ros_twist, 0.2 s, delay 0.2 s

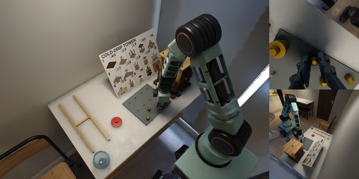R 375 -75 32, 0 0 -100, -75 66 0, 19. Base. Camera 79 401 914, 45 -41 -80, -67 -75 1

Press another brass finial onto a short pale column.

twist: {linear: {x: 0.006, y: -0.001, z: 0.066}, angular: {x: 0.00, y: 0.00, z: 0.00}}
gripper: {position: 0.009}
cmd_vel: {linear: {x: 0.000, y: 0.000}, angular: {z: 0.00}}
